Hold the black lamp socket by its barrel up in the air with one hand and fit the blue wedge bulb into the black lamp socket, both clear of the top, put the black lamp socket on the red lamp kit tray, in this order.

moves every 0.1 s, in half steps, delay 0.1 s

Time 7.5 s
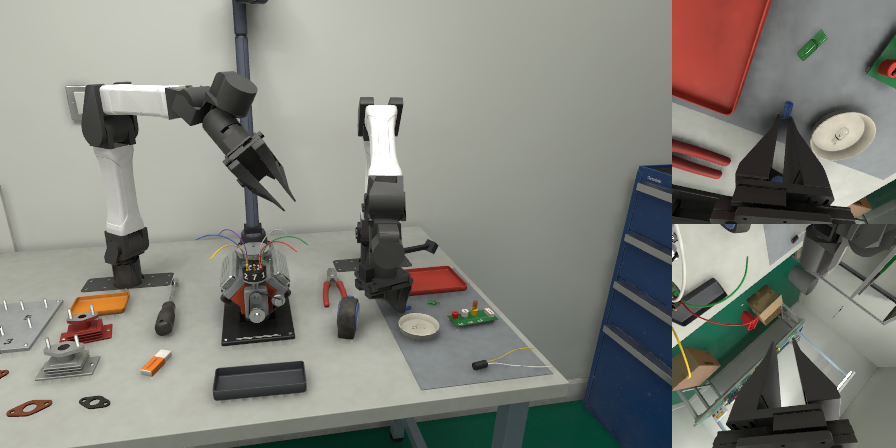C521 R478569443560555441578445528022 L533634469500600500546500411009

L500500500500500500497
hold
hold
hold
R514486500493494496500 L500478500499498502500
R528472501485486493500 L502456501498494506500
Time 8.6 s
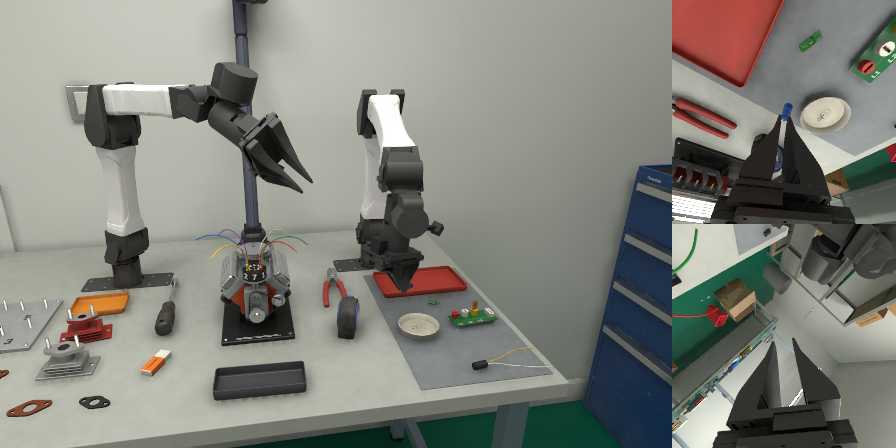C521 R489558442576537447564446554022 L533618467482598493558505418008

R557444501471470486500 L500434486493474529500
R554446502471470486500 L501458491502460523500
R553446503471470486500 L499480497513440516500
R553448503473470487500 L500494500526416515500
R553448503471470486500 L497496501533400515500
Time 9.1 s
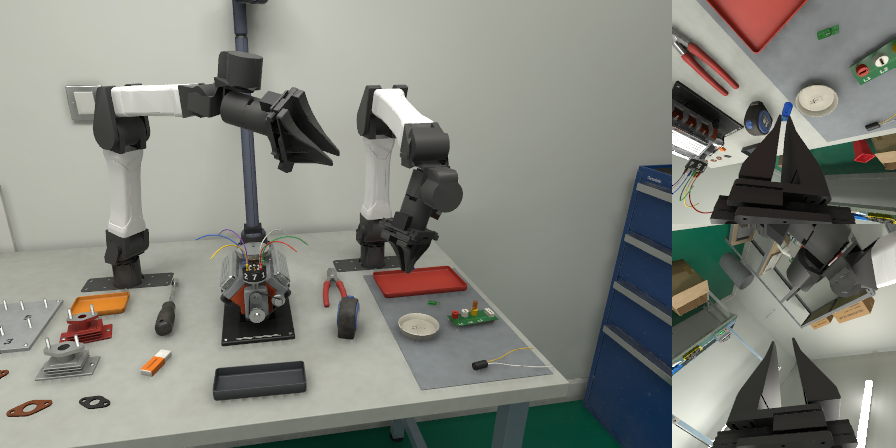C521 R500547443589520459545454576022 L533609465470595486579516441008

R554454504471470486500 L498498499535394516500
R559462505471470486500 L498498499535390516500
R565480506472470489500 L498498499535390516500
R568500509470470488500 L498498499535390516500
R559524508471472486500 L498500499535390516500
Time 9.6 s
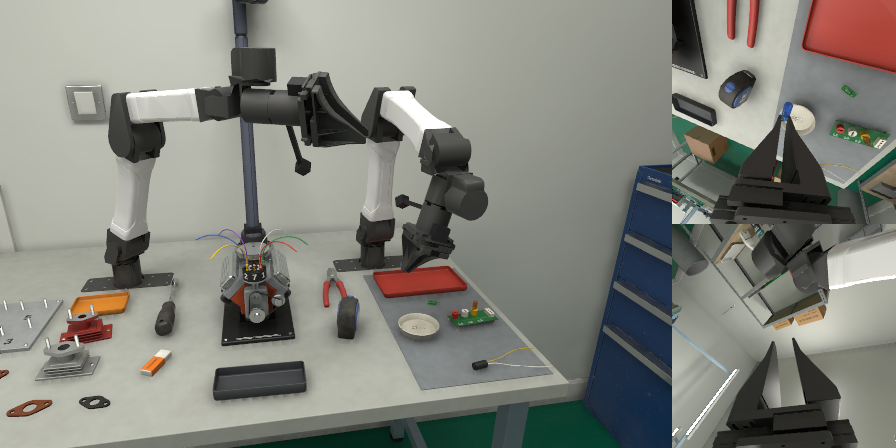C521 R513539444598504479521469593022 L533608465470595487591532528008

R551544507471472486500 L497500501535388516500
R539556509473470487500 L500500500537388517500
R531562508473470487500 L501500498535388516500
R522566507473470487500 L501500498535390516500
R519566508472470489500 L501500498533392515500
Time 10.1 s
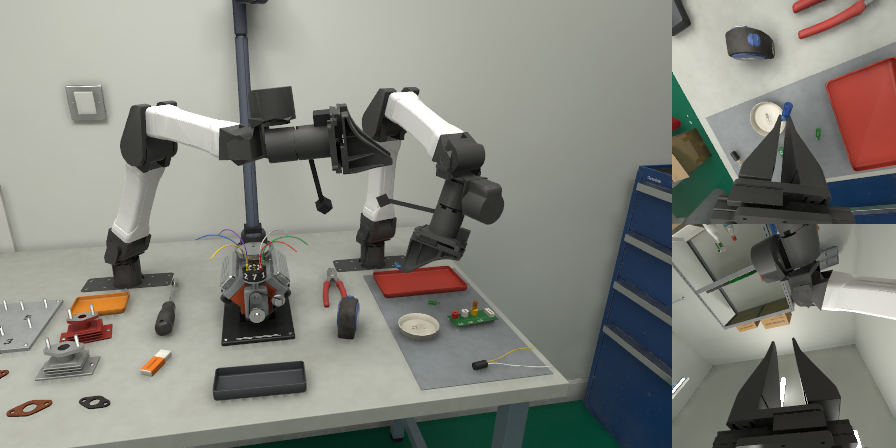C521 R524551446599490505494491599022 L533609465470595488519519596008

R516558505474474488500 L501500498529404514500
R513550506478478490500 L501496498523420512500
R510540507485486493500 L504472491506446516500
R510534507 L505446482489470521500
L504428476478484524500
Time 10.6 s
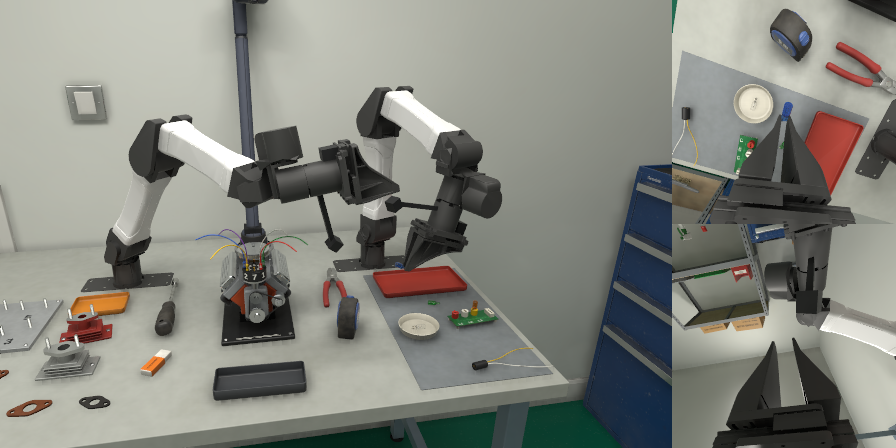C521 R527561448597485521479506598022 L534606464467593483464504593008

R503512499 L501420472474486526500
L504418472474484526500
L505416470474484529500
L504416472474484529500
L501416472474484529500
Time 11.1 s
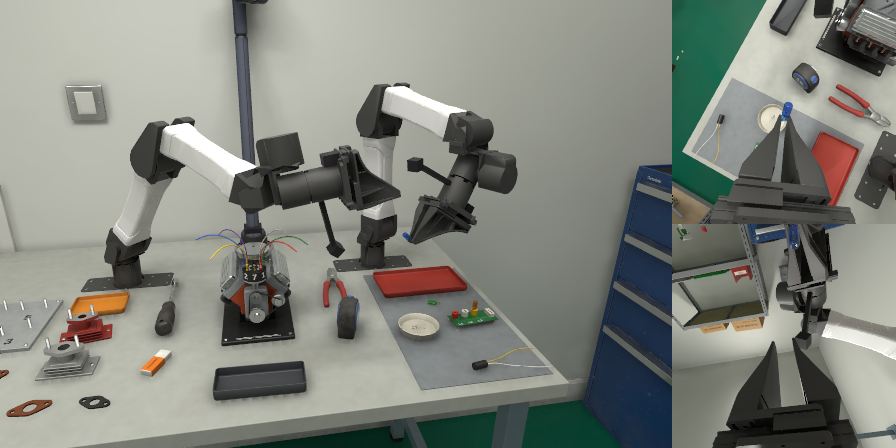C521 R527563448597485521479506598022 L535586457452577458450515585008

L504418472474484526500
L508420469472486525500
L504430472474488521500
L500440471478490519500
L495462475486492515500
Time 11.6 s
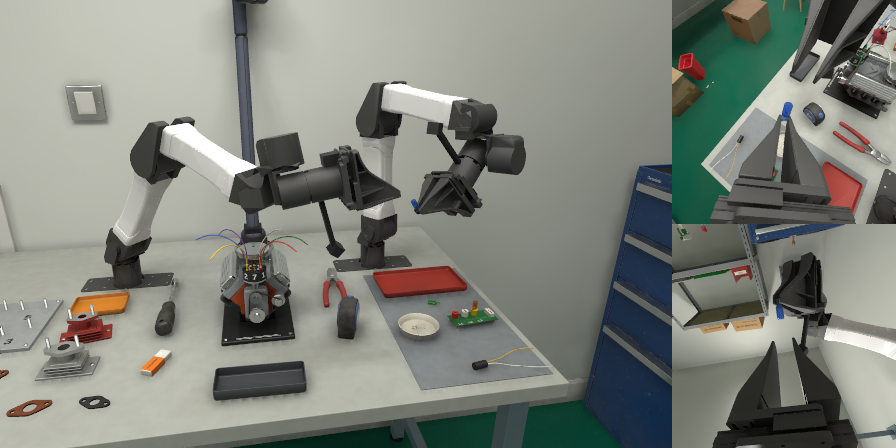C521 R527563448597485521479506598022 L536570451445559441439521577008

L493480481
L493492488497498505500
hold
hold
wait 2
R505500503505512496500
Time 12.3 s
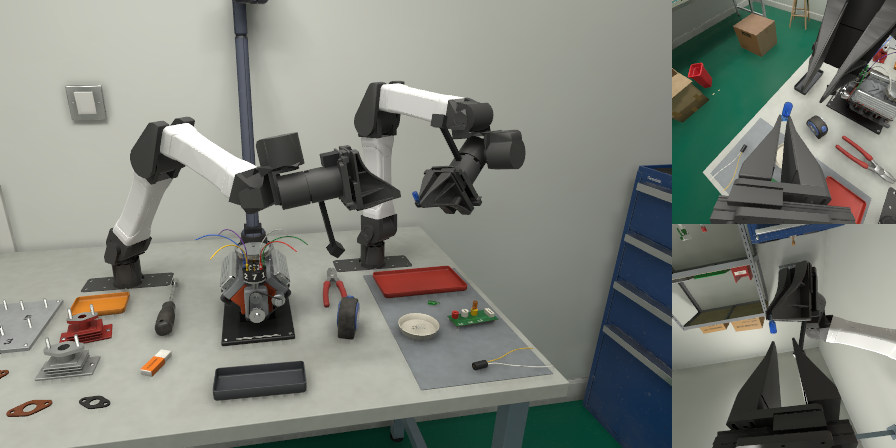C521 R527563448597485521479506598022 L535567448444553436436521574008

R511498505512524493500
R511496505516534494500
R509494504518534495500
R511496502519534493500
R513498502519534493500
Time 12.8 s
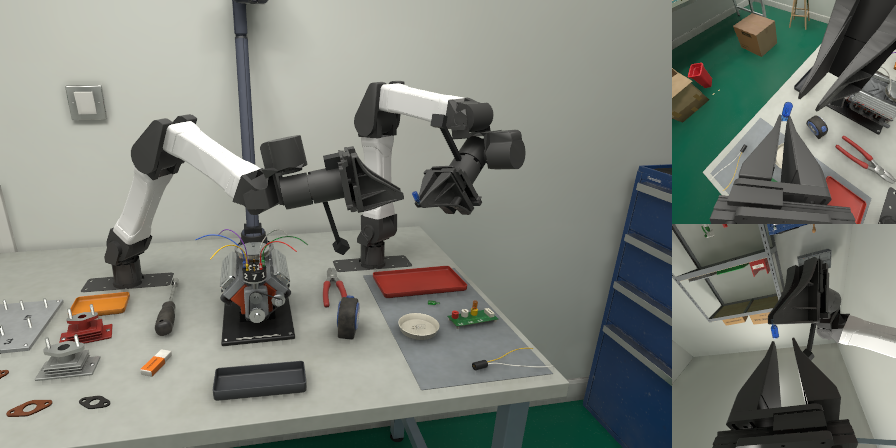C521 R529564449598482499500496600022 L535567448444553436436521574008

R516502498519536496500
R515504495518536498500
R513502494518536498500
R513500492519534496500
R511502490519532496500
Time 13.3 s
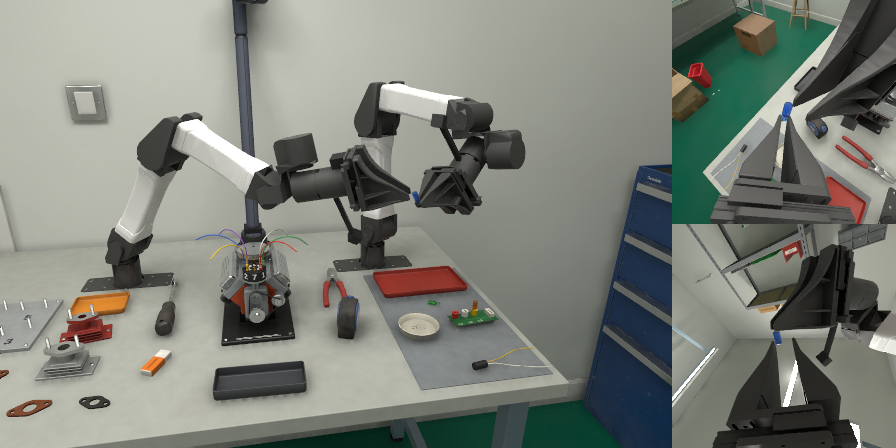C521 R533564448593481469528482594022 L535567448444553436436521574008

R511504490516528498500
R512504489510518499500
R513502487
R511502490
R509502494502502501500
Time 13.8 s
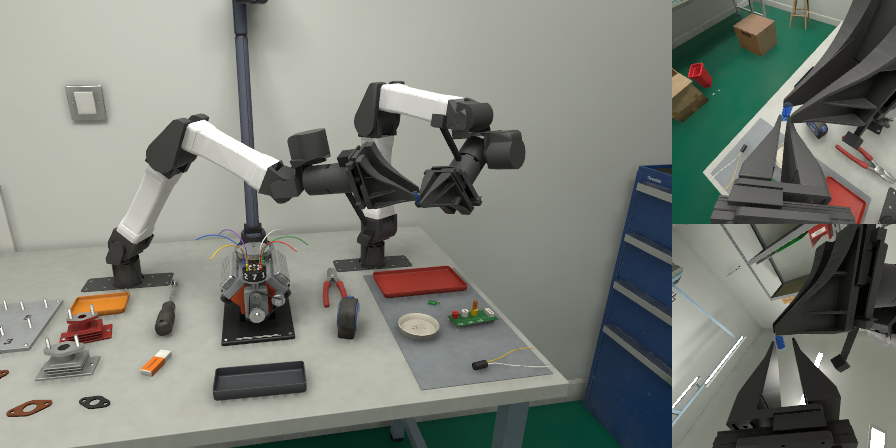C521 R535564445587482454541473587022 L535567448444553436436521574008

hold
hold
hold
R498508496503500502500
R493510496502498504500
R493508496503498502500
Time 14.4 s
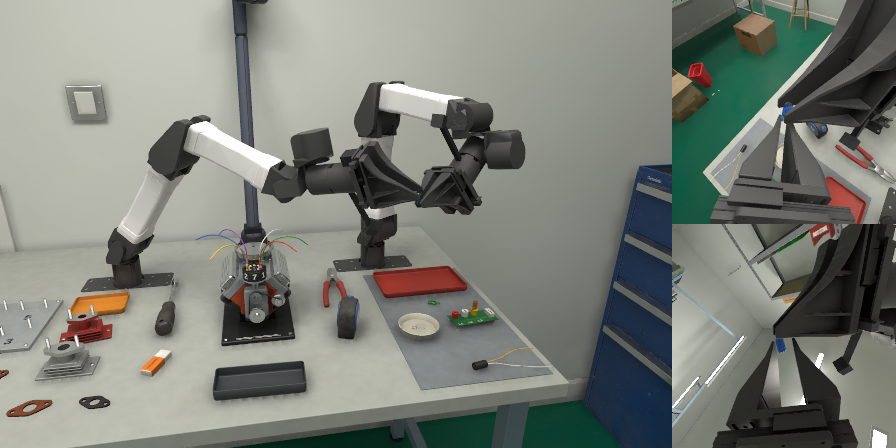C521 R536564445587483453541473587022 L535567448444553436436521574008

R495500497
R498496499501500498500
hold
hold
R498500503502502501496
R497502505502504501485
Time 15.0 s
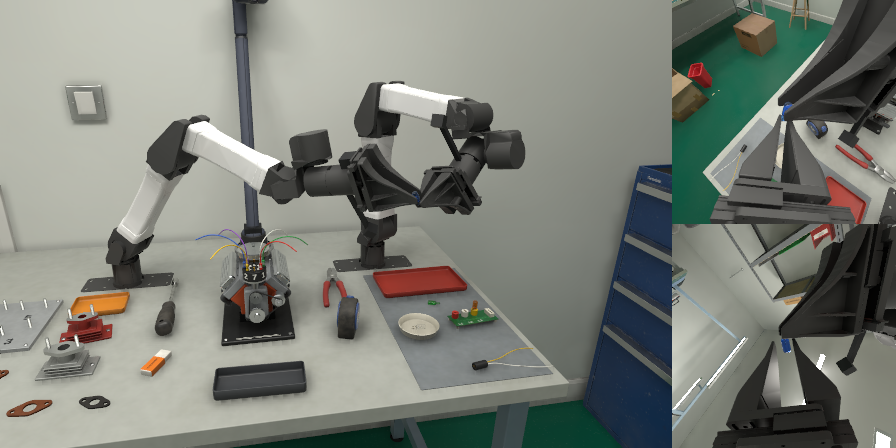C521 R535565444587483454541473587019 L535567448444553436436521574008

R496502502502506501500
hold
hold
R497502498501502503497
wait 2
L500498500499500502512
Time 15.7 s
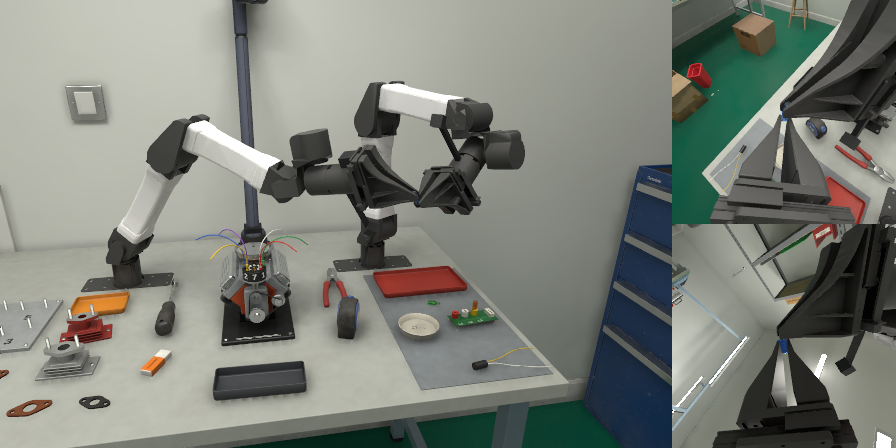C521 R535564445586484452543472586009 L535567448444553437436521574008

hold
hold
hold
L502498501
L516502513500500500500
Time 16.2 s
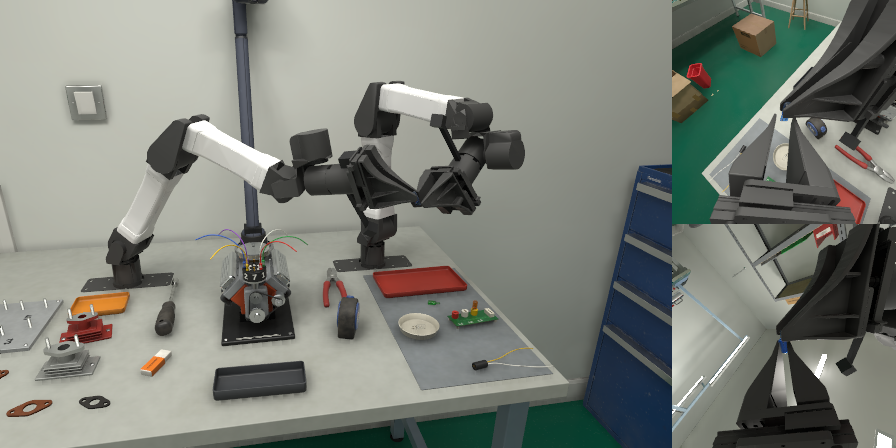C521 R535565445586484452543472586009 L535567448444553436436521574020

L534508522503502495500
L553532510510506488500
L563560488521510478514
L562582467526510474500
R497502498 L558590452527510470500
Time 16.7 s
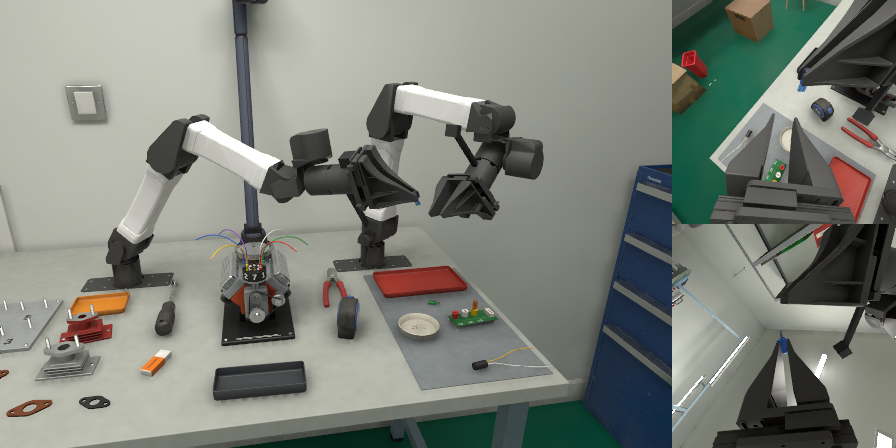C521 R535565445586484452543472586009 L546576447448566446441519579034

L549594443527512470500
R498504499502502501500 L542592439527512470500
R494504498507504500500 L537592436529512471500
R488506497516506498500 L535592435529510471500
R481510497527510496500 L534596441527510473500
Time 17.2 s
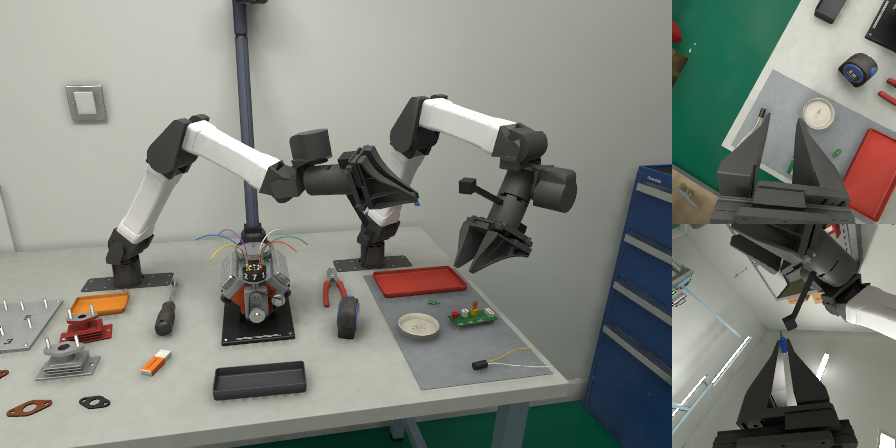C521 R534565445585485450544469584009 L556597433462586467454513588034

R474512495532512495500 L532598447529510474500
R471512493535514494500 L529598452530512472500
R471512493538514493500 L527596455529510474500
R469512492538514493500 L520588463522508476500
R467512493538514493500 L511574472516506482500
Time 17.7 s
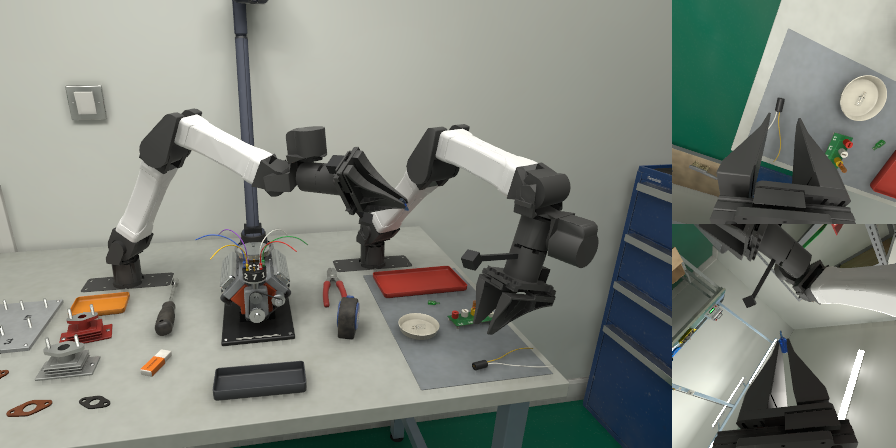C521 R528568443579497439550445567009 L562619422479597489463502593034

R466514494537514495500 L503554485510504488500
R467514493535514494500 L499536494
R470514495532512495500 L498520499
R474510495529512495500
R481508497522508495500
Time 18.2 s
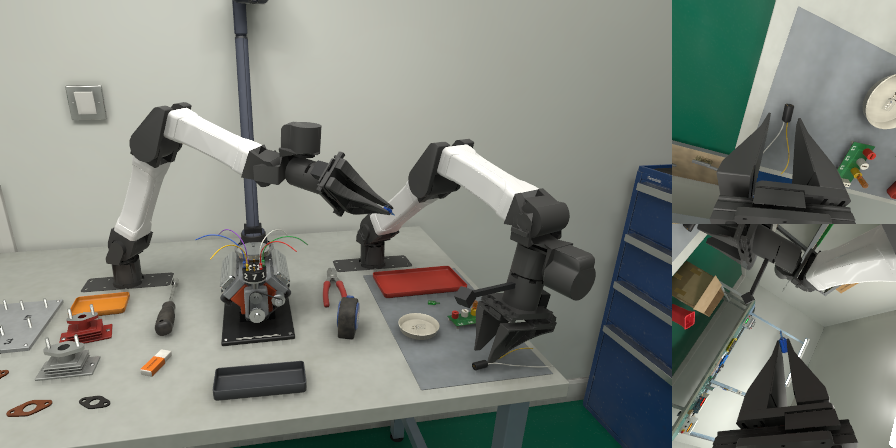C521 R521571442573511432553428545009 L562627420484599494465500594034

R485506497516506498500
R489502498508504498500
hold
hold
hold
L503512507500498500497
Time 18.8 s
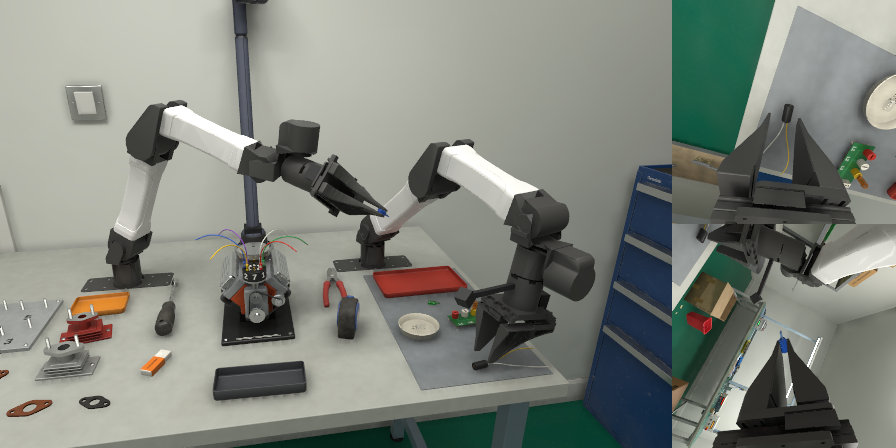C521 R520572442571514431552424539009 L562627421484599494465500594034

L502522511499496502500
L499526509499498502497
L495524504
L494518501
L496514499
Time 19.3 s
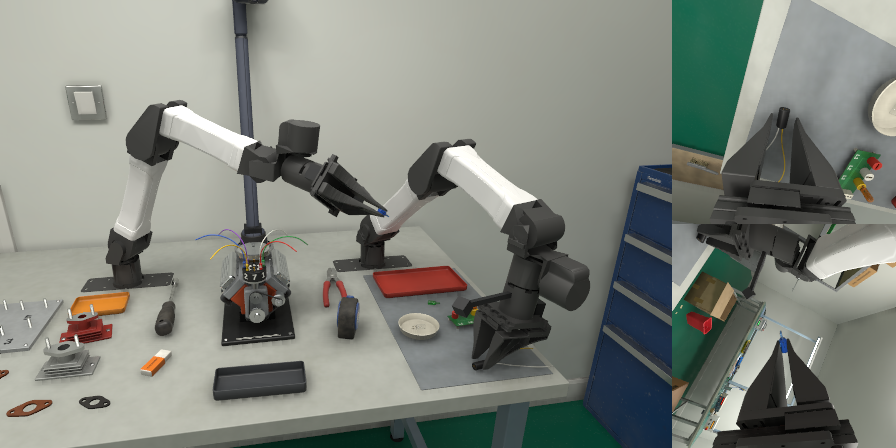C521 R520572442571514431552424539009 L562633422483598494465500594028

L498508496
L498502496
L499502497500498500497
hold
hold
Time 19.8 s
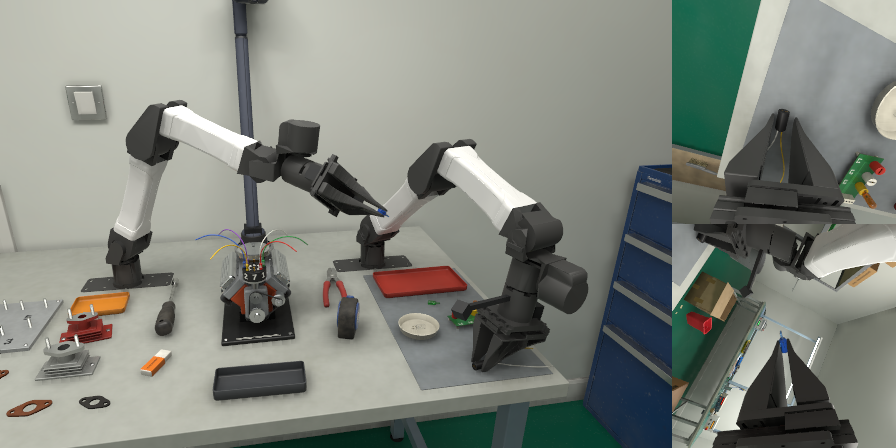C521 R520572442571514431552424539009 L561634422483598494464500593025

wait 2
L499500497500500500483
hold
L498502499
hold
L499502502500498500494
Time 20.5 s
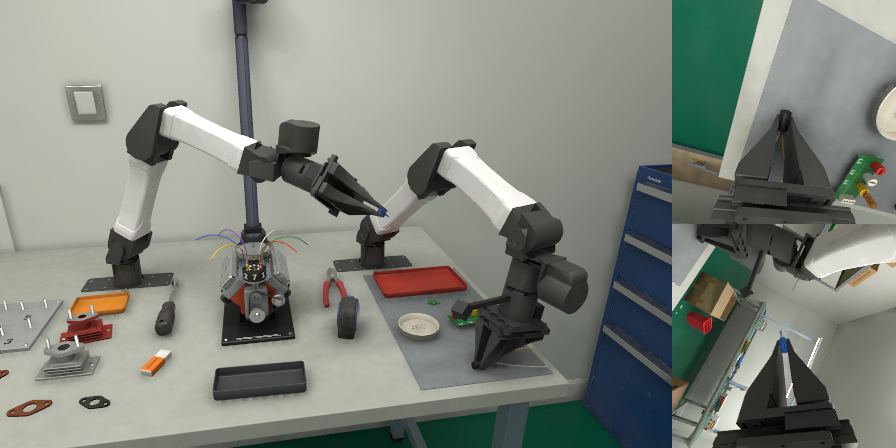C521 R520572442571514431552424539009 L561633422483598494465500594013

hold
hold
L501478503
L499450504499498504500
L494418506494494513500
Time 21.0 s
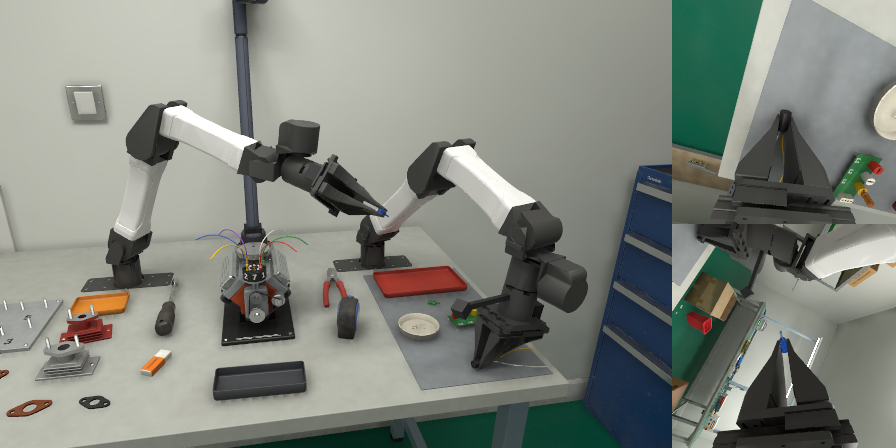C521 R520572442571514431552424539009 L561630423483598494464500593013

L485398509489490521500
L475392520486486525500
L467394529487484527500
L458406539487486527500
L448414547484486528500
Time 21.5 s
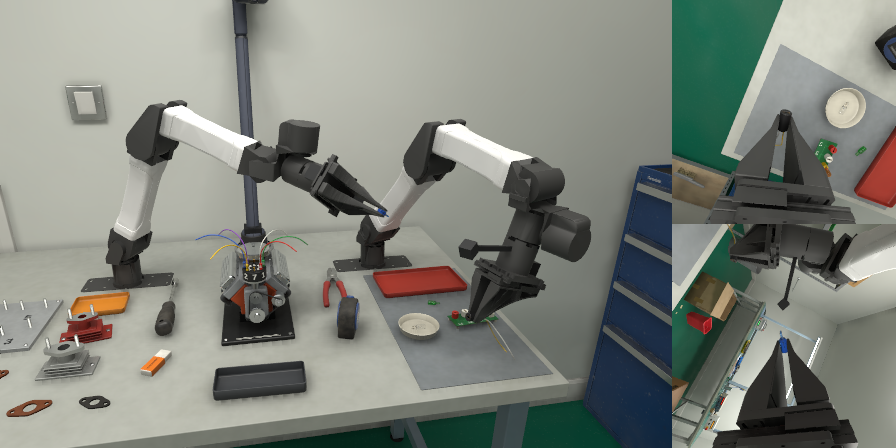C521 R520572442571514431552424539009 L556607428466592482455501589013

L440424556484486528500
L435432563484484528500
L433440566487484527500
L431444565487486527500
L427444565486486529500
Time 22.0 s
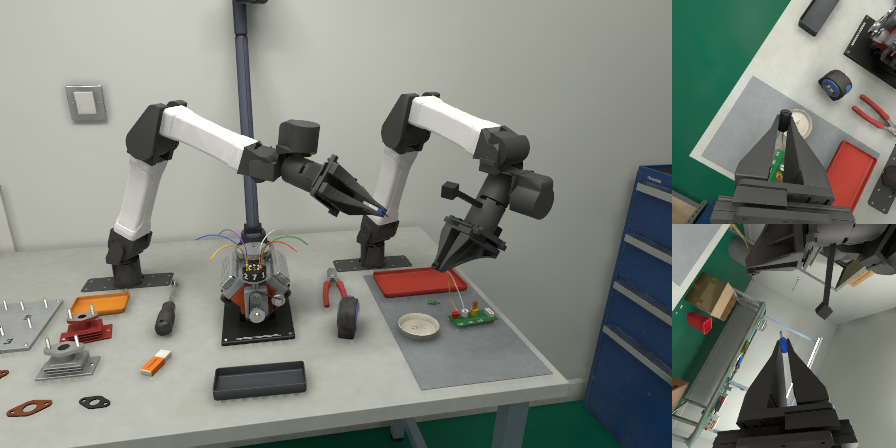C521 R520572442571514431552424539009 L541592442450580467445500583013

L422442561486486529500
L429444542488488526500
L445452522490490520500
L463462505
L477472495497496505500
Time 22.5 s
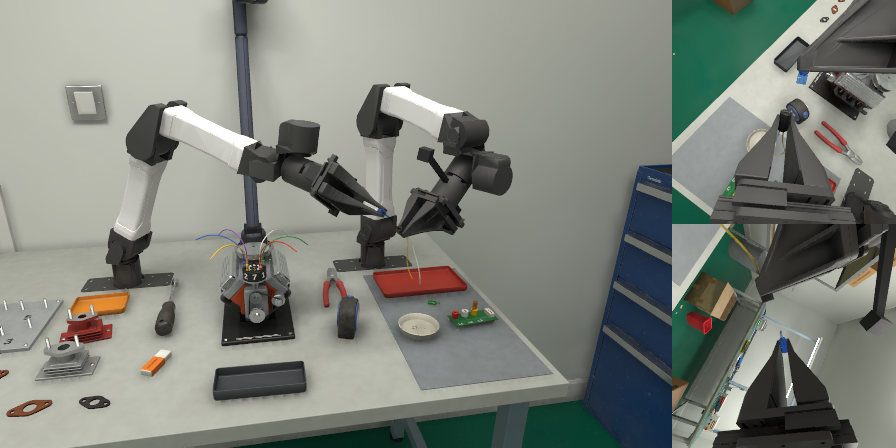C521 R520572442571514431552424539009 L526580451441567456438497579013

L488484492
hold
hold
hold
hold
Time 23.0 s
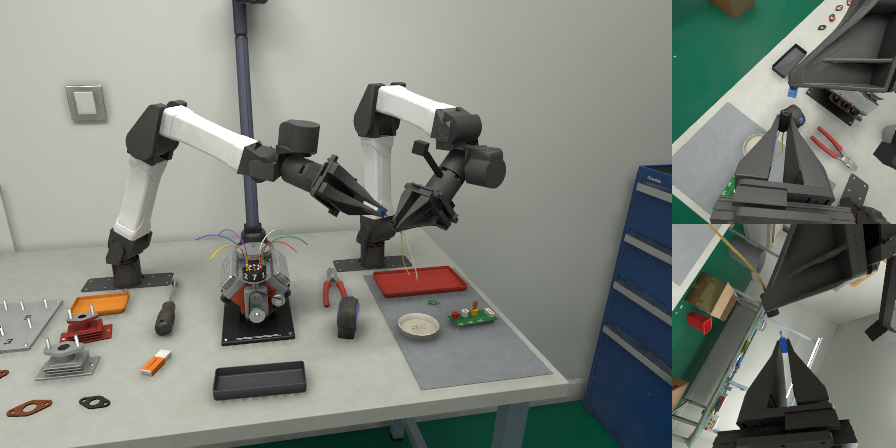C521 R520572442571514431552424539009 L525579450441567455438497578013

hold
R505506503492500505500
R511512509486500507500
R511514505485500509500
R510514507488500507500
R507510504492500505500
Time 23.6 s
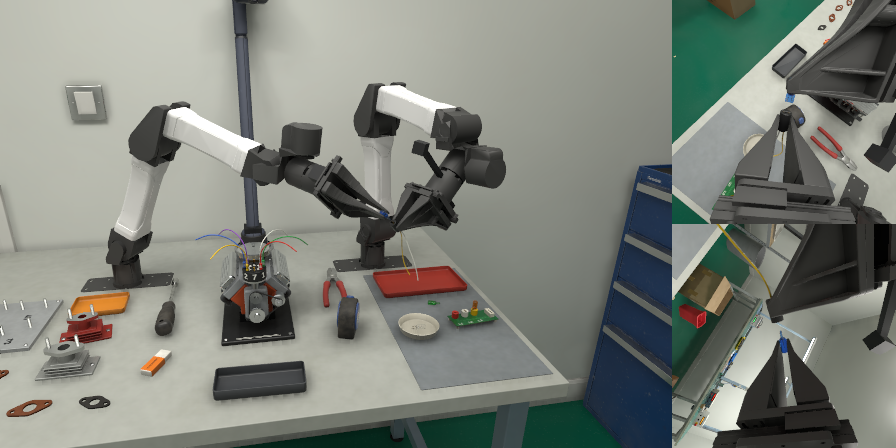C521 R521574443571512431556430545009 L525579450441567455438497578013

hold
R503502499
hold
hold
hold
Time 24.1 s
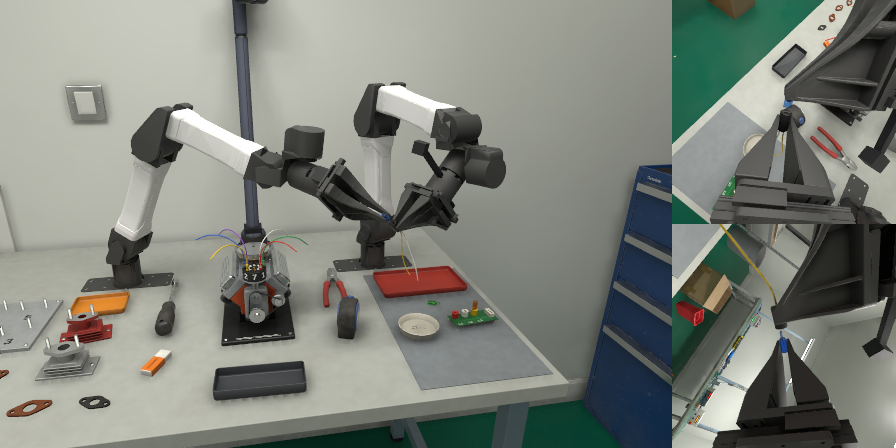C521 R522575444571512431556431546009 L525579450441567455438497578013

L499492494497500501500
L498488492496498499500
L498488492
L498488492498498499500
hold
hold
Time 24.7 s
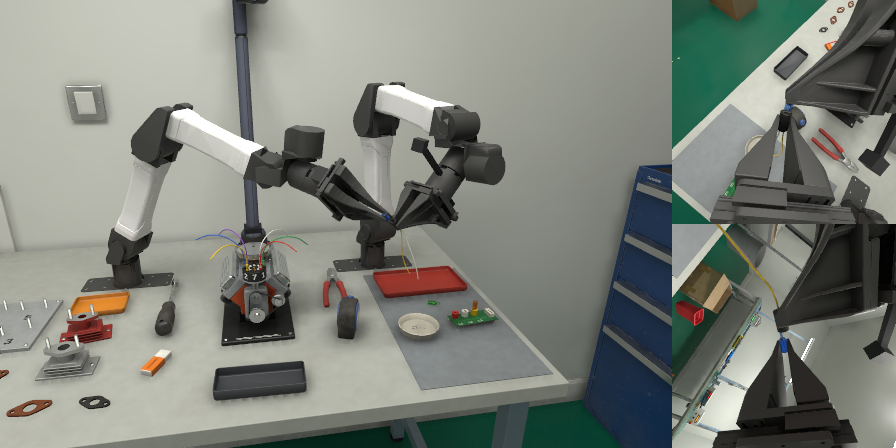C521 R522574443571511430556431546009 L525577449442567454437499578013

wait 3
L498496499499500502500
L497498498
L492502497
L491502496498500499500
hold
hold
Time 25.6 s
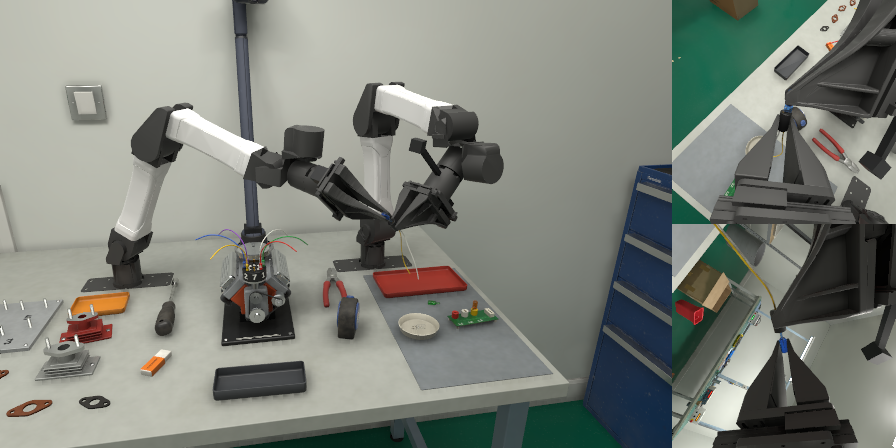C521 R522574443571511430556431546009 L524578448442567454437499578013

hold
hold
hold
hold
hold
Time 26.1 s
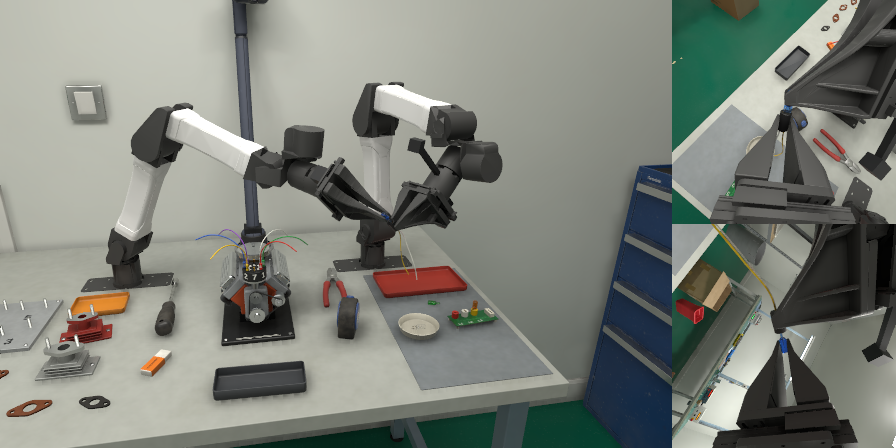C521 R522574443570511430556431546009 L524578448443568454437500578013

R505516515502494504500 L494490498497500505500
R509532527506488509500 L492482497493502507500
R513552539510482514500 L486470496487504513500
R517572551513476520500 L481458492481504519500
R519596567516470530500 L476444489475506524500
R521616581519464536500 L471430486470508528500
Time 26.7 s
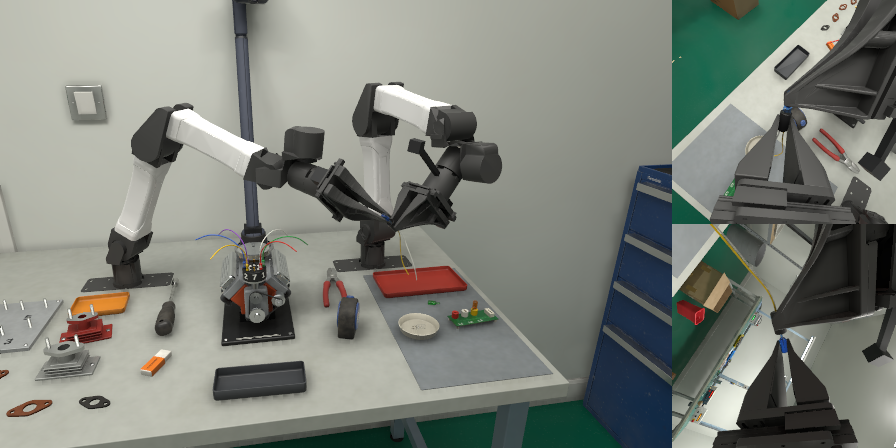C521 R522576444571512431556431546009 L523578448442567454437499578013

R518634593525458542500 L464416486464512534500
R514650607529454547500 L458404487459514538500
R510656614529450550500 L454396487457514541500
R507660617531448551500 L454392487456516543500
R507660617 L454390487454516544500
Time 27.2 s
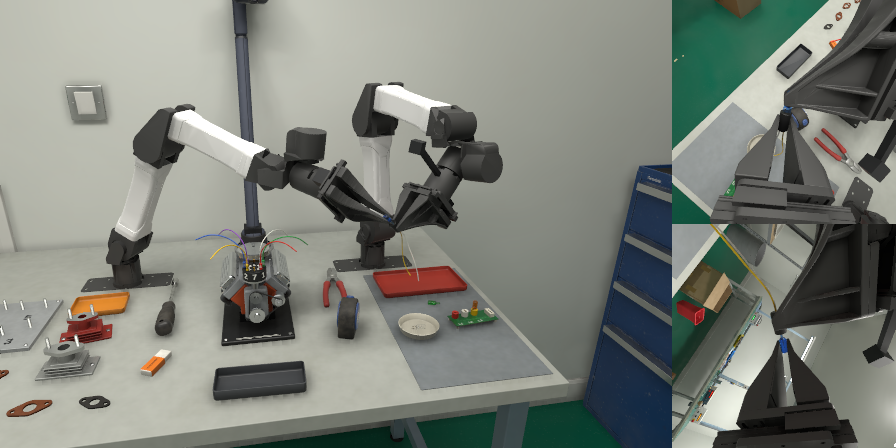C521 R524577445572513432557432547009 L524578448443567453437501577013

hold
hold
R505658618532448554500
hold
hold
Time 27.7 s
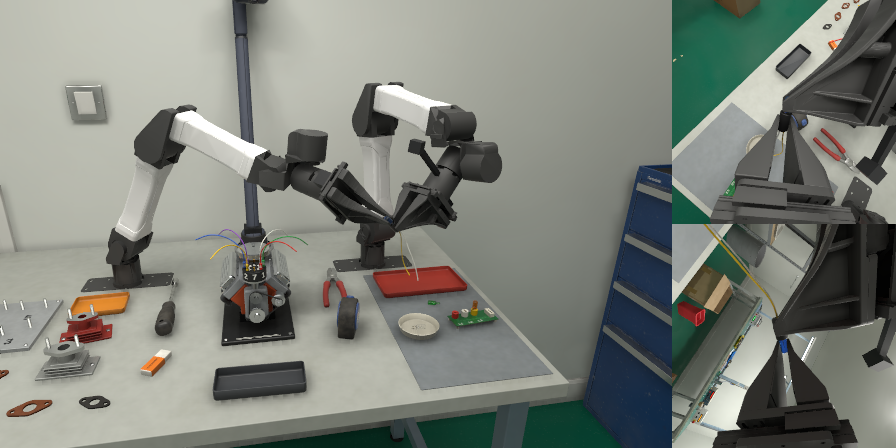C521 R524578446572514432557432546009 L523577448443567453437500578013

hold
R504610581524460540500 L467418488465512532500
R504570553518470528500 L478446490476508522500
R500530526512480518500 L488472492489504514500
R494498506507488507500 L498496496498502503500
R492482497501498498500 L501506498503500499500
R492468490496506488500 L506512499503500495500
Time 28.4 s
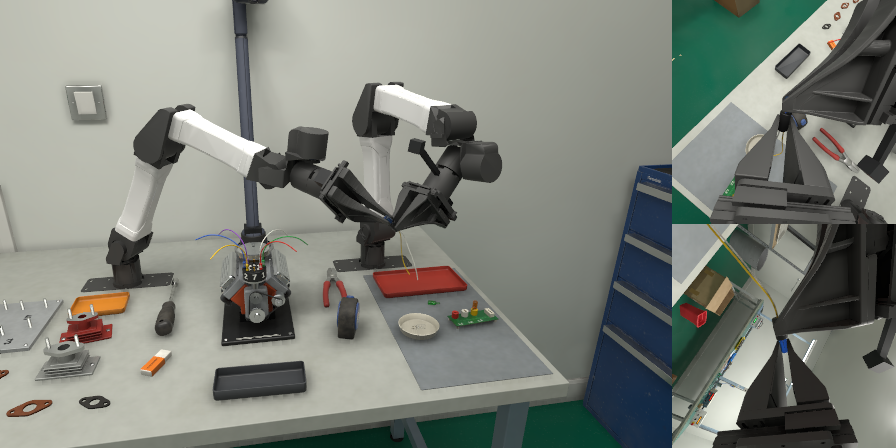C521 R523576444572514432556431546009 L524578449443569455437498577013

R495468490494508487500 L507512500
R499468494
hold
R501468496 L507510500503498495500
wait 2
R503482502500498493500 L504502498499500497500
R506496509499496497513 L501494496497500501500
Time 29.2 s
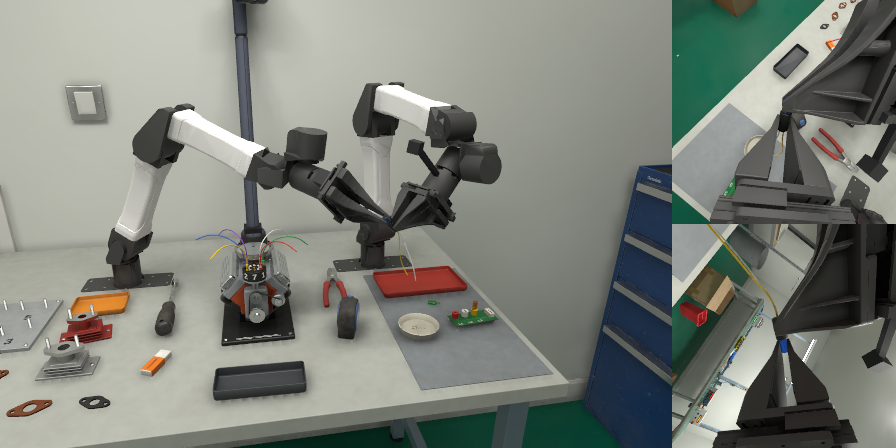C521 R522576443571513430557431545009 L524579449443569455437498578013

R505498510501496498500 L501494496496500502500
hold
L499498497497500501500
R501496503 L502502501
R491488496500498500500 L512518515501502498500
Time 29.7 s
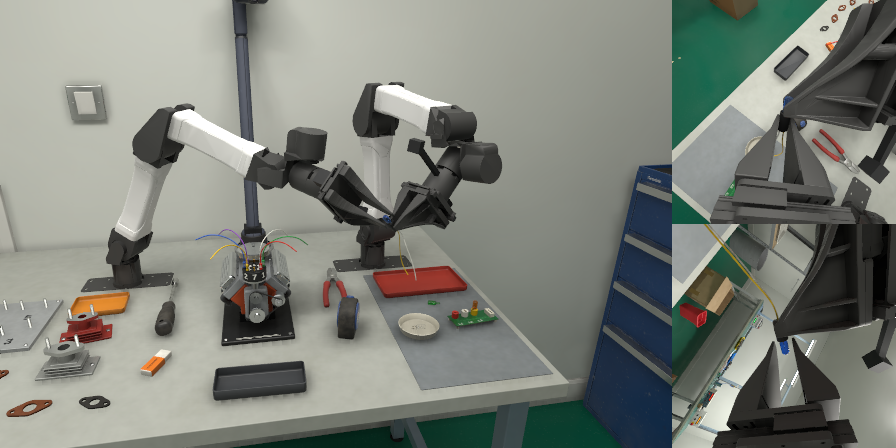C521 R523576444571513431556431545022 L524578448442568454437499578013

R478478490 L521536533502506494500
R458464499499498502500 L531552556508512484500
R441458507 L536558573512518474500
R436460513499500502500 L540558586516522468500
R443470518 L538556592515522467500
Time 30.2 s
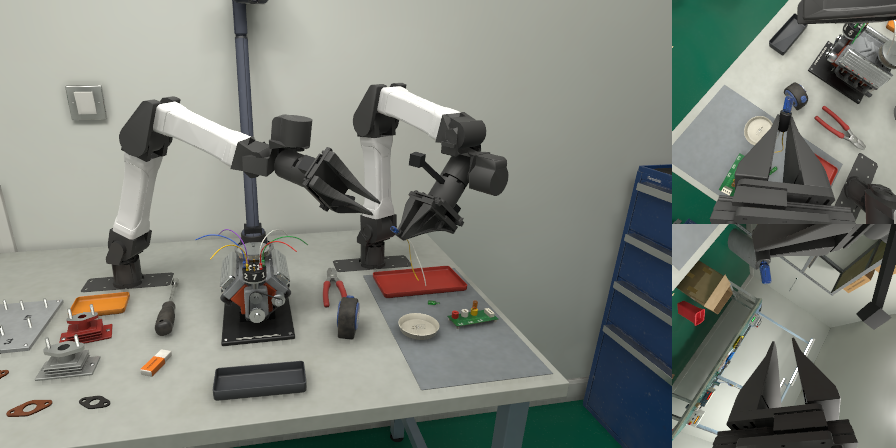C521 R513568444572513432556431546022 L531589461449578464445502584013

R455482518 L538552596516522465500
R467488514 L536550595516524465500
R480496509 L537552593516524465500
L535554589514524464500
R494502501 L529562588514522464500
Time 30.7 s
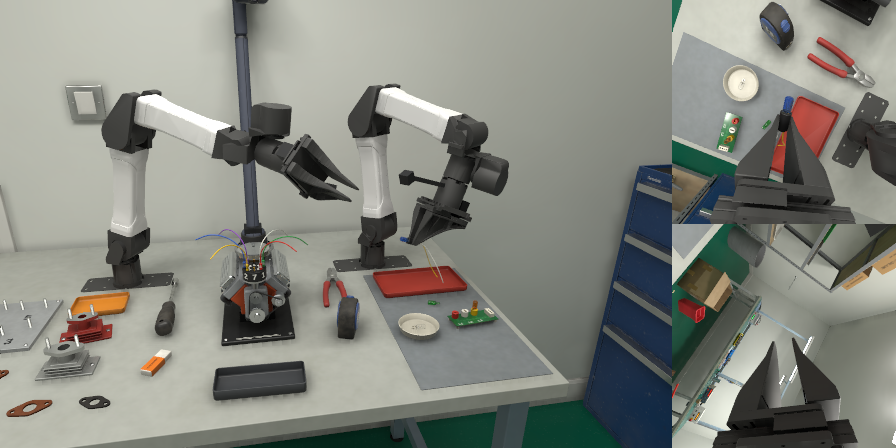C521 R506565447572513432556431546022 L539601482469593482462505592013

L520572582516522465500
L509584570516522465500
L498590554515522467500
L485588533513518473500
L477582516509512479500
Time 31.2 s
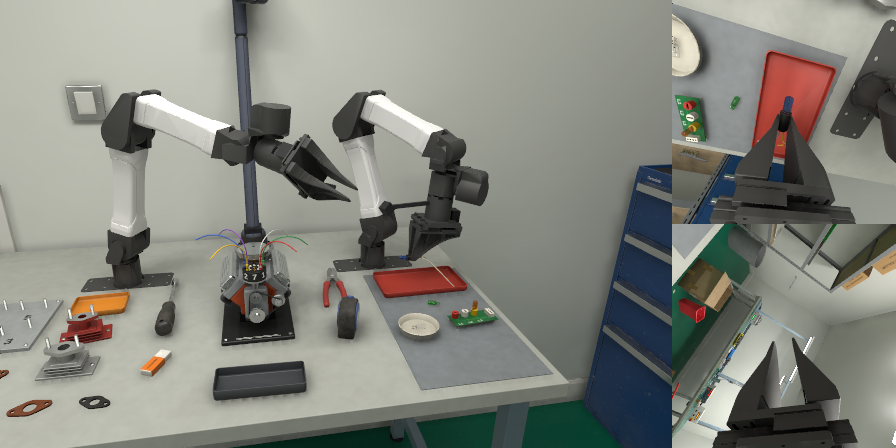C521 R506565447572513432556431546022 L541620497493600497479501598013

L476566504
L481548500
L488526500
hold
hold
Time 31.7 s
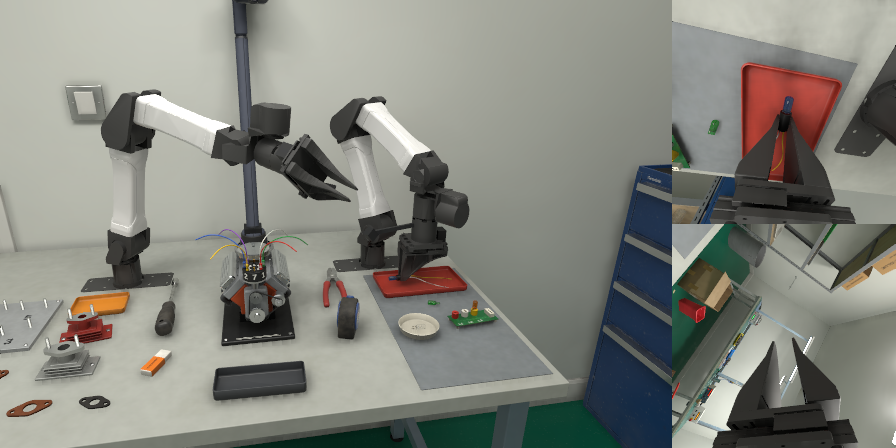C521 R506565447572513432556431546022 L537630498497600499482500598013

hold
L500510500
L498516499
L498516499
L498512499
L500508500
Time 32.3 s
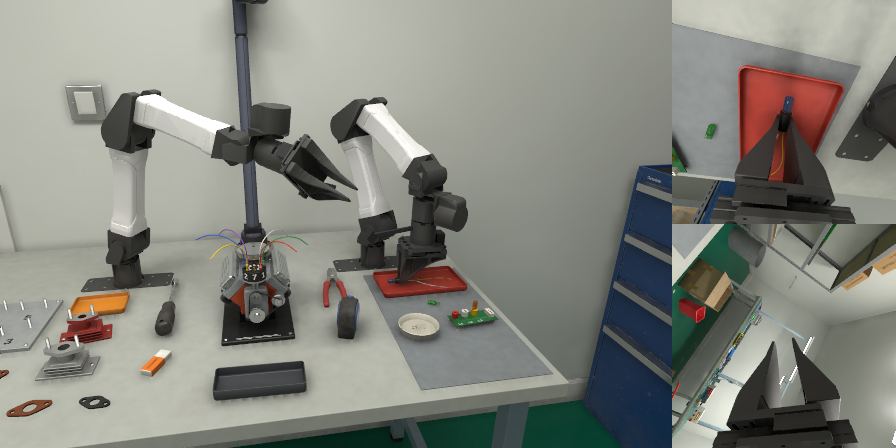C521 R506565447572513432556431546022 L536632498497600499482501598013

L502506501
hold
hold
L500500500500500500500
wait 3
L500502500500500500515
L501502503
L499490504502500501500
L498472503
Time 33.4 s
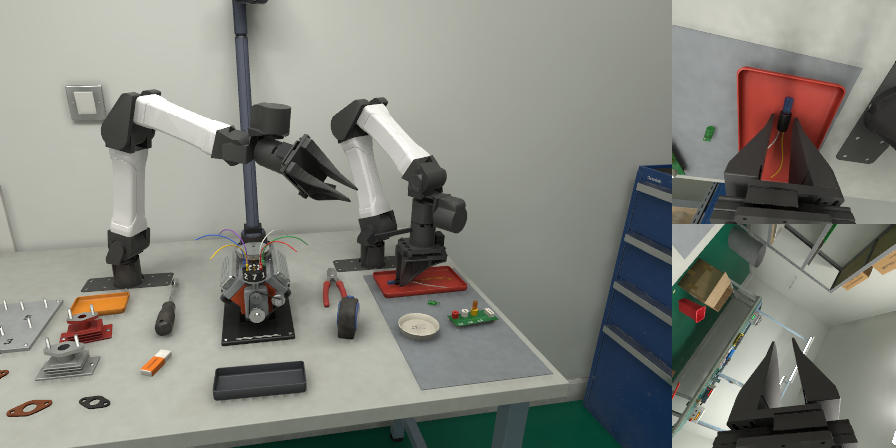C521 R506565447572513432556431546022 L536633498497600499481500598028

L500446500
L503428499500502500500
L503418499
L501420503
L499430504
